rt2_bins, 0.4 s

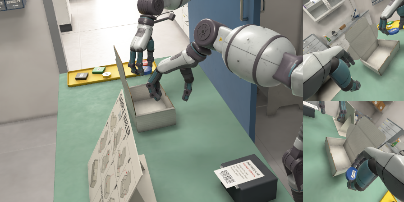R 624 -376 984, 0 0 -100, 80 60 0, 50, tips 22 20 153, 30 90 155, 6 89 155. L 644 -29 1037, 8 -5 -100, -86 50 -9, 68, tips 21 -14 153, 30 -102 155, 6 -102 154. Base. Camera 1037 1036 1675, -25 -83 -50, -94 34 -9

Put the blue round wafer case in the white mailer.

0 145 193 123 129 127 134 181 128 128 128 128 128 128 128 128 128 128 128 128 128 128 128 109 128 128 128 128 128 128 128 128 128 128 128 128
